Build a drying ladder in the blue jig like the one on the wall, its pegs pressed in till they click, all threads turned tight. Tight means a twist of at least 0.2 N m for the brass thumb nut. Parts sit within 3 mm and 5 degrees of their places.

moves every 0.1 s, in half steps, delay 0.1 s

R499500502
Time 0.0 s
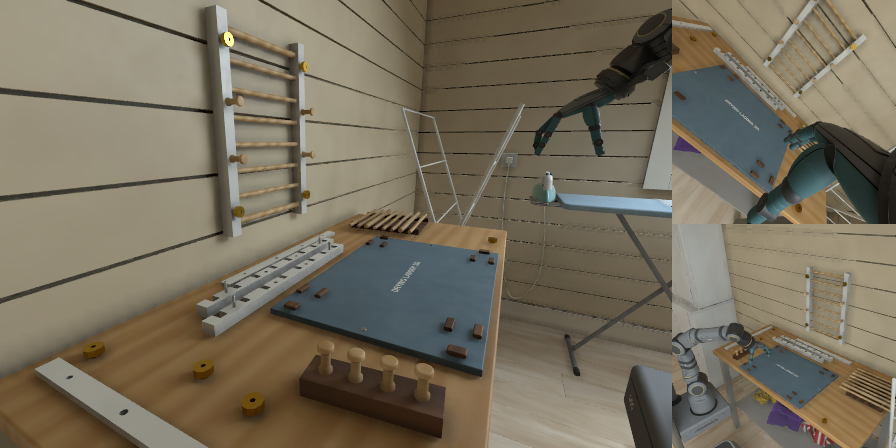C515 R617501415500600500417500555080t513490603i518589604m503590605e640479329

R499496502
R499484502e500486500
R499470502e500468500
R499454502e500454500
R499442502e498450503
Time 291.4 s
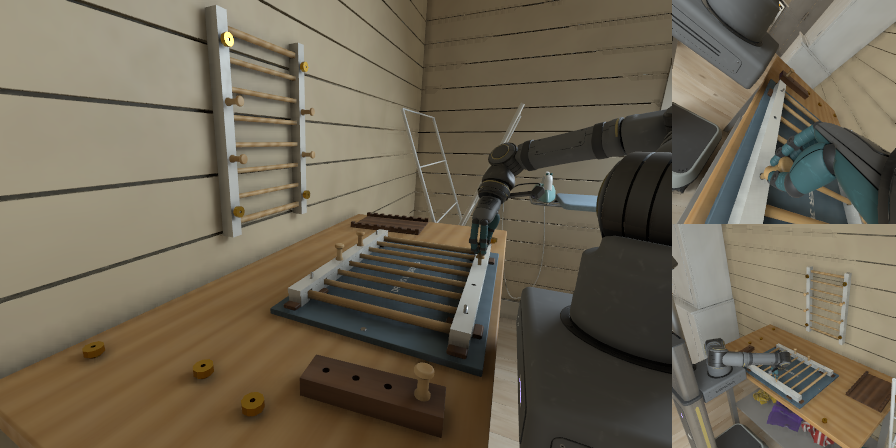C515 R583555421499600500425499433005t512528604i520544605m505547605e640491376

R498506499
R498506499
R498506499
R497506501
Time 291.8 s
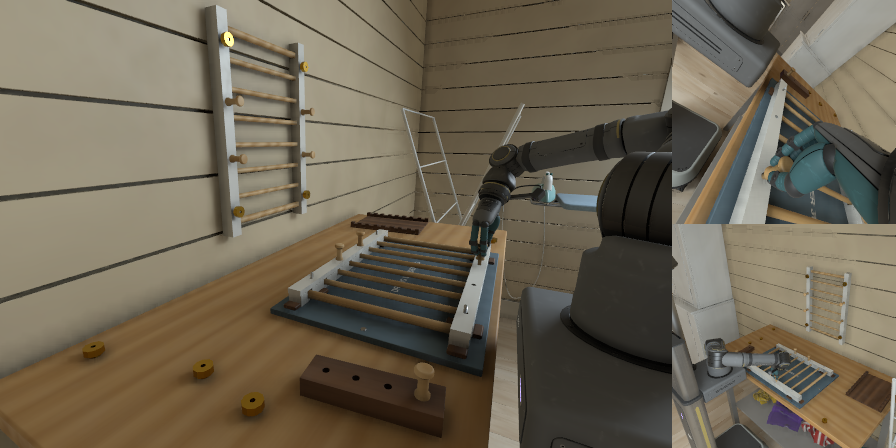C515 R583556421498600501425499433005t512528604i520544605m505547605e640492375

R497500501
hold
hold
R500500500
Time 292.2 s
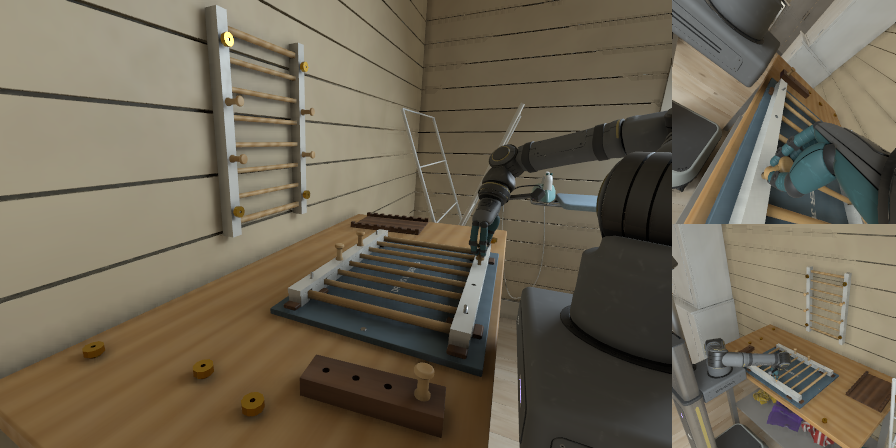C515 R583556421498600501425499433005t512528604i520544605m505547605e640492375

hold
hold
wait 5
R498498499
R498496499
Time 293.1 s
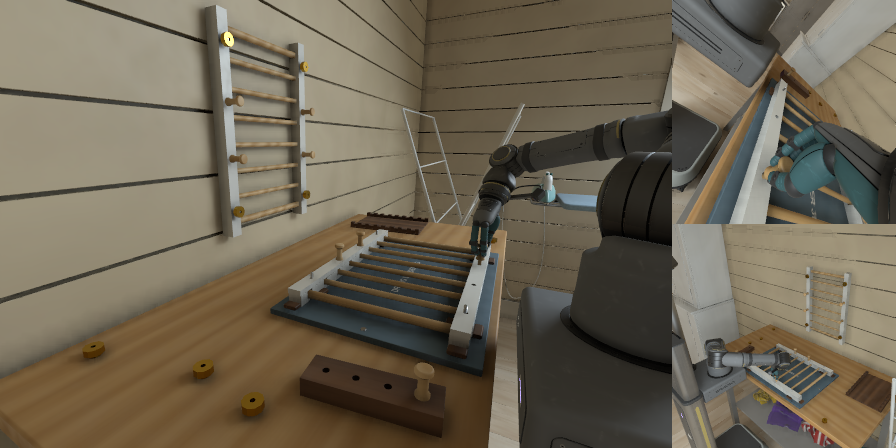C515 R583556421498600501426499433005t512528604i520544605m505547605e640492375

R498494499t501507498
R498494499
hold
hold
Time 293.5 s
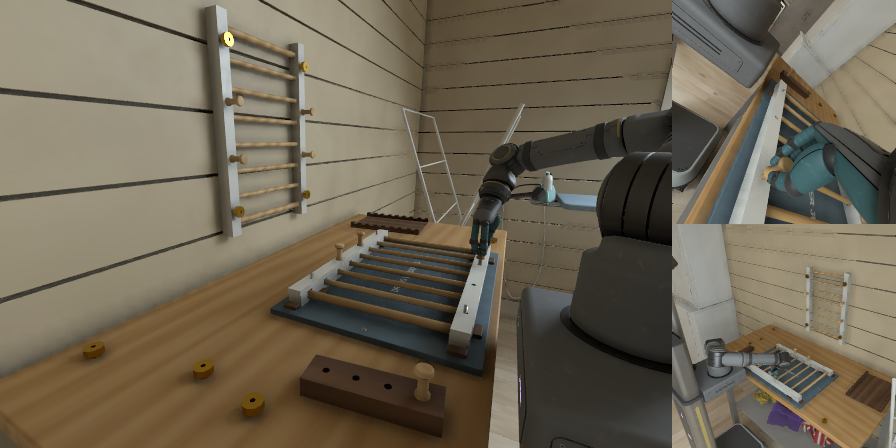C515 R583555421498600501426499433005t512528604i520544605m505547605e640491375

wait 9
R498500499
R496502498
R496504498
R497506501
hold
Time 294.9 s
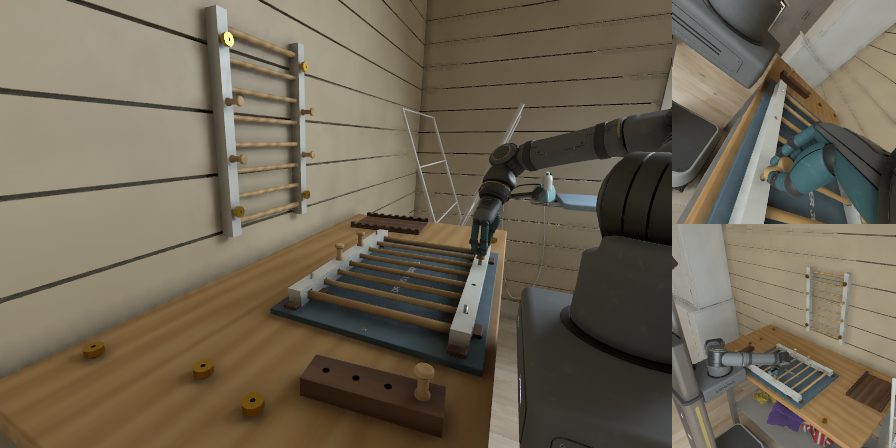C515 R583555421498600501425499433005t512528604i520544605m505546605e640491375

R497504501
R498504499
R498506499
R498506499
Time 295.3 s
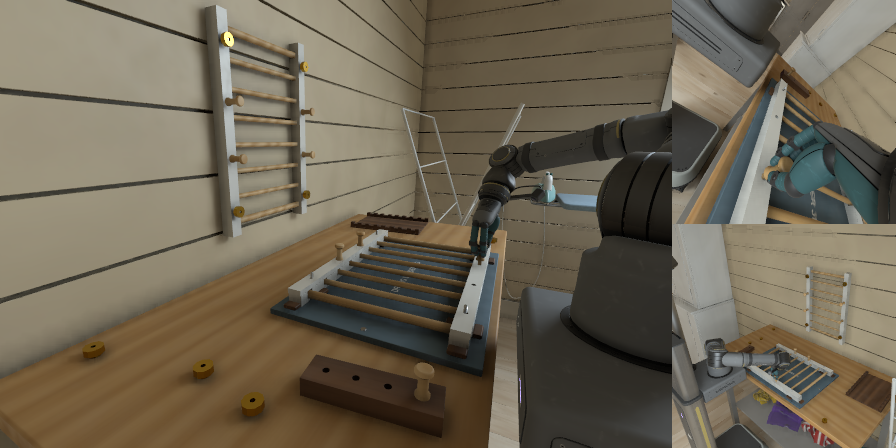C515 R583556421498600501426499433005t512528604i520544605m505546605e640492375

hold
R497504501
hold
hold
